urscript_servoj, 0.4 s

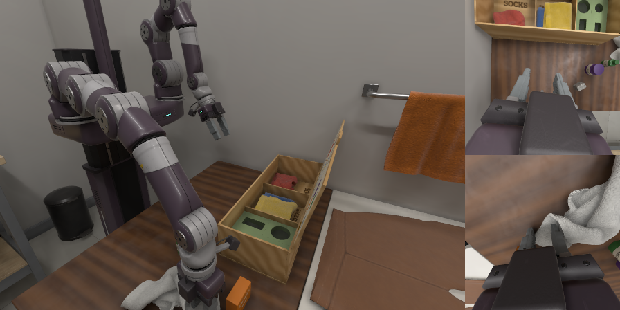R joints 11 98 -11 51 0 42 88, 577 -293 19, 1 0 -100, -99 17 -1, 34. L joints -6 -19 65 123 2 -20 -2, 344 159 252, 50 -5 -86, -10 -99 -1, 49. Torso joints 846. Base. Camera 793 -530 532, -46 79 -41, 87 50 -1
servoj([0.1997, 1.7070, -0.1871, 0.8867, 0.0007, 0.7270, 1.5379]) # right
rq_move(162) # right
servoj([-0.1108, -0.3264, 1.1295, 2.1541, 0.0312, -0.3478, -0.0270]) # left
rq_move(122) # left
set_torso([0.846])
set_base([0.000, 0.000, 0.0000])

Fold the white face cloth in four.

servoj([0.1934, 1.6393, -0.1739, 0.9646, 0.0092, 0.7009, 1.5293]) # right
rq_move(161) # right
servoj([-0.1109, -0.3276, 1.1291, 2.1556, 0.0313, -0.3479, -0.0271]) # left
set_base([0.000, 0.000, -0.0002])
